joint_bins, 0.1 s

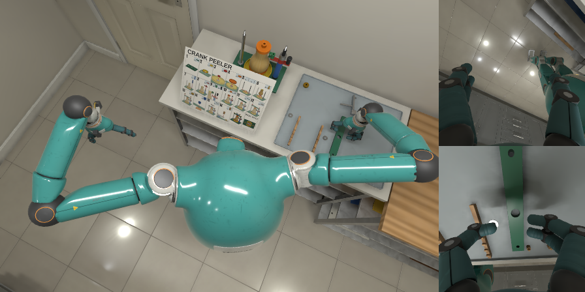R joints 65 127 -89 117 -73 55 -58, 228 -558 59, 0 1 -100, -54 -84 -1, 46, tips 0 -32 129, 12 31 130, -12 31 130. L joints 105 127 -70 127 -60 104 -63, 232 430 277, 0 0 -100, 0 -100 0, 126, tips 0 75 145, 12 -74 147, -12 -74 147. Torso joints 476. Base. Camera -115 61 1131, 30 -3 -95, -10 -100 0

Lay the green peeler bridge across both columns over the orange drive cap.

128 129 127 128 128 127 125 94 128 128 128 128 128 128 128 128 128 128 128 128 128 128 128 128 255 128 128 128 128 128 128 128 128 128 128 128 128 128
